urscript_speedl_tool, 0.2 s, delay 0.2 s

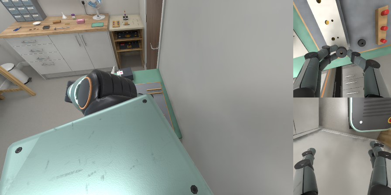R 234 1055 -257, 4 100 -2, -41 4 91, 126, tips 0 -75 146, 12 74 147, -12 74 147. L 5 728 326, 0 100 0, 98 0 -20, 19, tips 0 19 146, 12 -18 147, -12 -17 147. Base. Head 65 54. Camera 1682, 0 81 59, 100 0 0

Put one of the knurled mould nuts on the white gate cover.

speedl(in_tool([0.000, 0.000, 0.000, 0.00, 0.00, 0.00]), a=5) # right
rq_move(0) # right
set_thumb([0.000, 0.000, 0.000]) # right
set_index([0.000, 0.000, 0.000]) # right
set_middle([0.000, 0.000, 0.000]) # right
speedl(in_tool([0.001, 0.015, 0.004, 0.03, -0.05, 0.00]), a=5) # left
rq_move(248) # left
set_thumb([0.000, 0.000, 0.000]) # left
set_index([0.000, 0.000, 0.000]) # left
set_middle([0.000, 0.000, 0.000]) # left
set_base([0.000, 0.000, 0.00])
set_head([0.00, 0.00])
